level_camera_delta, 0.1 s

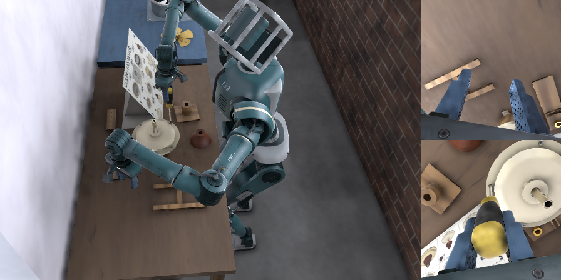R -141 1107 1169, 0 100 0, -38 -1 -93, 29. L -244 1090 732, 0 100 1, -82 -1 57, 46. Base. Camera 1371, 2 76 64, 100 -3 0

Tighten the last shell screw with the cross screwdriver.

R500500499500446500471 L500500500 B500500500
